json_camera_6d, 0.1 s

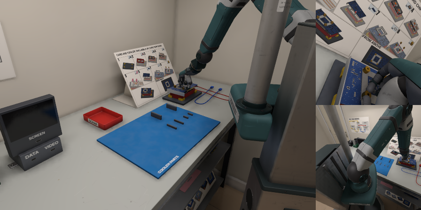R 145 -87 1148, -2 90 44, -49 -39 78, 1, tips 17 34 106, 18 58 108, 7 43 71. Base. Camera 478, 2 -90 -43
{"arm": {"position": [0.145, -0.087, 1.148], "rotation": [-0.869, 0.200, -0.452, -0.494, -0.388, 0.778], "gripper": 0.001, "thumb": [0.017, 0.034, 0.106], "index": [0.018, 0.058, 0.108], "middle": [0.007, 0.043, 0.071]}, "base": [0.000, 0.000, 0.000]}

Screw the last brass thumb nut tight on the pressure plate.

{"arm": {"position": [0.145, -0.087, 1.148], "rotation": [-0.869, 0.200, -0.453, -0.495, -0.387, 0.778], "gripper": 0.004, "thumb": [0.019, 0.033, 0.106], "index": [0.018, 0.062, 0.108], "middle": [0.007, 0.043, 0.070]}, "base": [0.000, 0.000, 0.000]}
